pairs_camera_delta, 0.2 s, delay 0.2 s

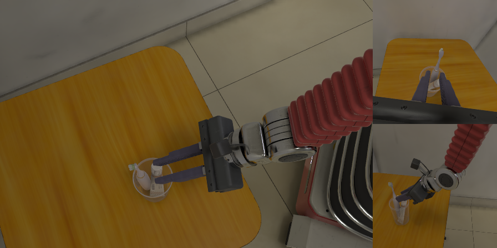R -49 94 775, -78 28 56, -13 -95 30, 25. Camera 1388, 4 -36 -93

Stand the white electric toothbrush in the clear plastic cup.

position x=+67 y=-21 z=-39 rotation rx=+0.0 ry=+0.1 rz=+0.0 grip=+25
